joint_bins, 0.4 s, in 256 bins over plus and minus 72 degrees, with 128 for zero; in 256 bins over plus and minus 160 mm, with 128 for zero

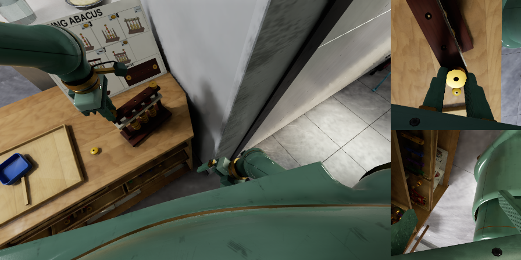R joints -15 29 -27 115 60 -69 85, 237 -107 677, 9 56 -82, -63 -61 -48, 110. L joints 119 31 -129 108 120 -68 173, 456 160 916, -1 -1 -100, -100 7 1, 24. Torso joints 309. Camera 137 -15 1325, 44 -11 -89, -25 -97 0

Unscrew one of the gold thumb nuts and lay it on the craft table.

128 128 128 127 128 129 127 255 134 122 118 128 131 138 127 0 130
